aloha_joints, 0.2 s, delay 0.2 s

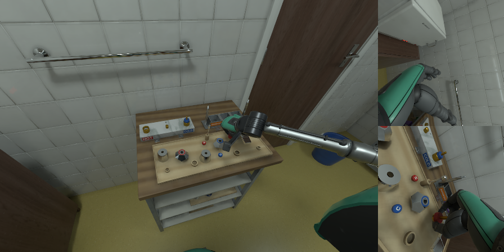R joints 35 72 -50 117 27 -57 29, 494 -335 80, 14 -40 -91, 95 32 1, 11, tips 15 29 124, 15 65 125, 7 44 64, -10 41 57, -22 41 51. L joints -15 16 95 141 97 -79 94, 246 471 441, 85 -50 17, -53 -75 41, 96, tips 15 12 123, 21 -106 124, 4 -106 125, -13 -107 122, -28 -104 102. Torso joints 271. Base. Head -16 38. Camera 125 -24 549, 69 -22 -69, -27 -96 3
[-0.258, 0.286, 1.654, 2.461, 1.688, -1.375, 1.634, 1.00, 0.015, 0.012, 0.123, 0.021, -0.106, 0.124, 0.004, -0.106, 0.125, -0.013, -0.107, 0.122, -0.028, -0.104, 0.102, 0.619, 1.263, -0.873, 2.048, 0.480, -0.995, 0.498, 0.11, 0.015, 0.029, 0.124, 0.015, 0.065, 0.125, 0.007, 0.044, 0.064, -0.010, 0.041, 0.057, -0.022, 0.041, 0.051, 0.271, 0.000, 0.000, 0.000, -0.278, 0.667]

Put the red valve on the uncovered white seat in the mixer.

[-0.258, 0.284, 1.651, 2.461, 1.686, -1.374, 1.631, 1.00, 0.015, 0.012, 0.123, 0.021, -0.106, 0.124, 0.004, -0.106, 0.125, -0.013, -0.107, 0.122, -0.028, -0.104, 0.102, 0.782, 1.106, -0.905, 2.080, 0.545, -1.149, 0.369, 0.00, 0.017, 0.044, 0.120, 0.017, 0.051, 0.121, 0.007, 0.045, 0.063, -0.011, 0.043, 0.055, -0.021, 0.042, 0.051, 0.271, 0.000, 0.000, 0.000, -0.276, 0.666]
